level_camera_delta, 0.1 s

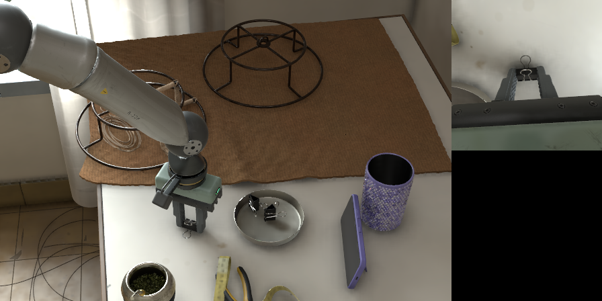R -78 1074 924, 0 100 -1, -92 0 38, 31. Camera 1090, -1 69 72, 100 1 0

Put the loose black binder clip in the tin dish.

R501489500500500500490
